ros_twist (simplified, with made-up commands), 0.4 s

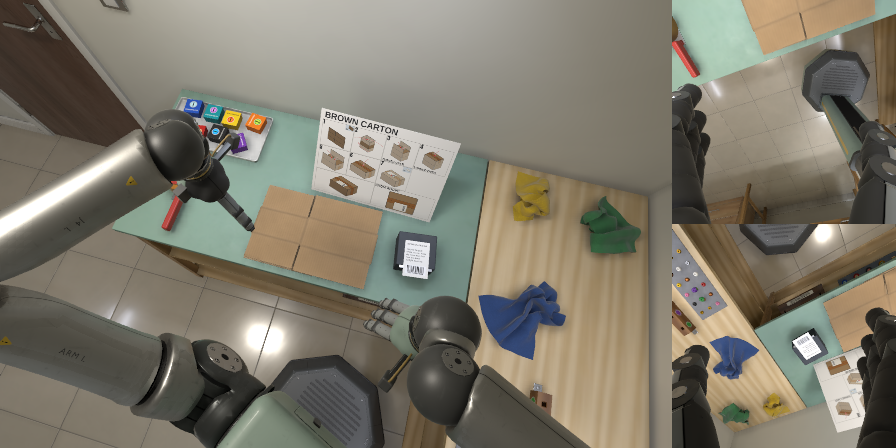R 337 12 524, 0 0 -100, 0 100 0, 126, tips 0 -75 145, 23 74 147, 0 74 147, -23 74 147. L 318 458 520, 0 0 -100, 0 -100 0, 126, tips 0 76 145, 23 -74 147, 0 -74 147, -23 -74 147. Base. Camera 226 87 1224, 27 22 -94, 63 -78 0

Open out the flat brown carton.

right_twist: {linear: {x: -0.001, y: 0.003, z: 0.000}, angular: {x: 0.00, y: 0.00, z: 0.00}}
right_gripper: {position: 0.126}
right_thumb: {thumb_x: 0.000, thumb_y: 0.000, thumb_z: 0.000}
right_index: {index_x: 0.000, index_y: 0.000, index_z: 0.000}
right_middle: {middle_x: 0.000, middle_y: 0.000, middle_z: 0.000}
right_ring: {ring_x: 0.000, ring_y: 0.000, ring_z: 0.000}
left_twist: {linear: {x: -0.001, y: 0.001, z: 0.001}, angular: {x: 0.00, y: 0.00, z: 0.00}}
left_gripper: {position: 0.126}
left_thumb: {thumb_x: 0.000, thumb_y: 0.000, thumb_z: 0.000}
left_index: {index_x: 0.000, index_y: 0.000, index_z: 0.000}
left_middle: {middle_x: 0.000, middle_y: 0.000, middle_z: 0.000}
left_ring: {ring_x: 0.000, ring_y: 0.000, ring_z: 0.000}
cmd_vel: {linear: {x: -0.030, y: 0.172}, angular: {z: -0.060}}
